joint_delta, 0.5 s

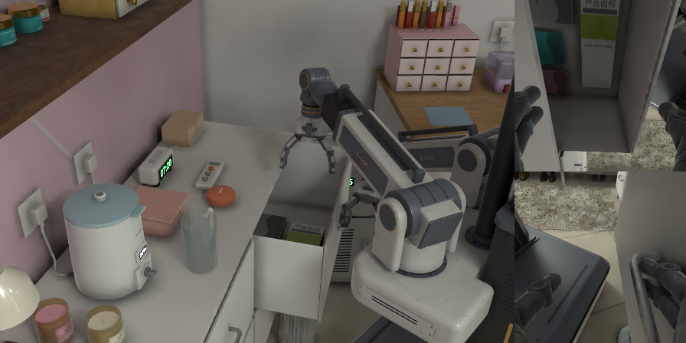R joints 14 62 4 43 -101 -51, 333 -72 151, -33 77 -54, 88 46 11, 79, tips 0 -49 146, 12 47 146, -12 47 147. L joints -22 104 64 -6 -111 48, 467 26 354, -8 14 -99, -88 -47 0, 121, tips 0 70 146, 12 -68 147, -12 -68 147. Torso joints 396. Camera -381 1148 1182, 58 -63 -52, -73 -68 1

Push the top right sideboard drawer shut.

R401558542510583578501t500500500i500495501m500506499 L500500500500500500499t500500500i500500500m500500500
